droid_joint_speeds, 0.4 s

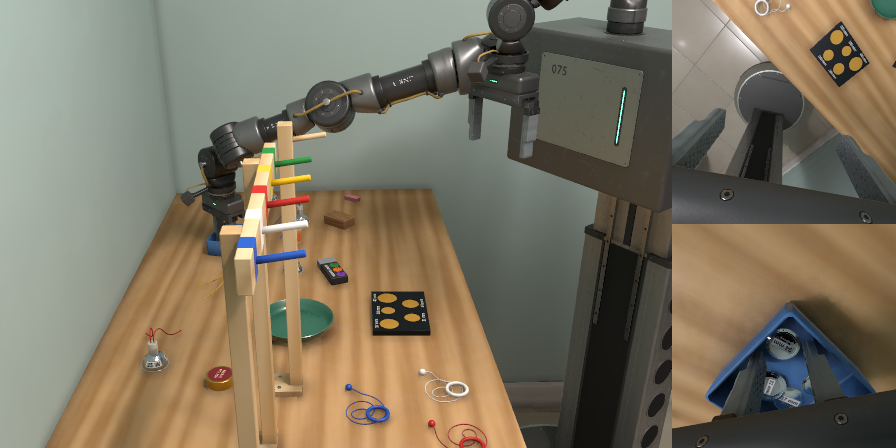R joints 76 36 -145 18 -45 51 -90, 566 -645 27, -1 0 -100, 18 -98 0, 37. L joints 145 -2 -103 120 -46 39 -139, 316 -23 394, 0 0 -100, 0 -100 0, 110. Torso joints 780. Base. Camera 1179 800 769, -49 -77 -41, -84 55 -2

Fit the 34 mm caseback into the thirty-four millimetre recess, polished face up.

[-0.07, -0.03, -0.11, -0.07, 0.19, 0.10, 0.17, 0.66, 0.00, 0.00, -0.01, -0.01, 0.00, 0.00, -0.01, 0.00, 0.000, 0.000, 0.000, 0.000]
